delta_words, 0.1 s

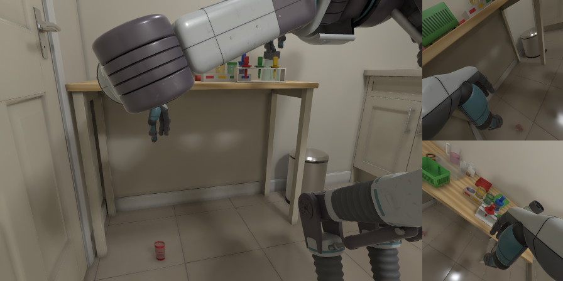R 265 -107 1050, 4 99 -12, -31 13 94, 52, tips 22 22 153, 30 95 155, 6 94 155. L -200 232 894, 3 100 3, -25 3 -97, 64, tips 21 -16 153, 30 -100 155, 6 -100 155. Camera 887, 0 28 96, 100 0 0

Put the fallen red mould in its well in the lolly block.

R right 0 tipaway 0 open 1t500500500m500500500 L left 2 down 58 away 3 tipaway 0 close 1t500499500i500500500m500500500
